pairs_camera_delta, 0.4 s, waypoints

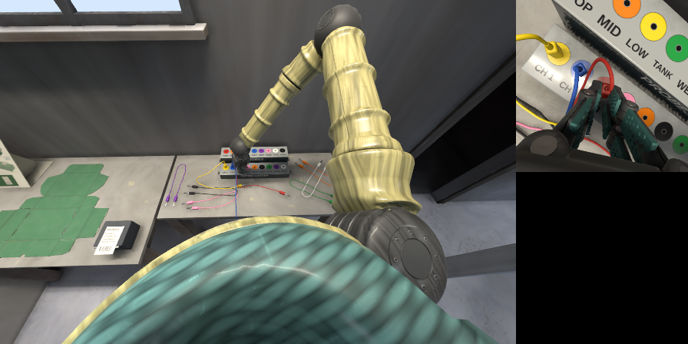R -95 -27 965, -9 35 93, 93 -31 21, 13. Base. Head -30 54. Camera 842, 0 -58 -81

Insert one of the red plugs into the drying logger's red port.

position x=+0 y=+0 z=+1 rotation rx=-1.5 ry=+0.4 rz=-0.3 grip=+10 | base forward=+0 left=+0 turn_left=+0.0 | head pan=+0.2 tilt=-0.1
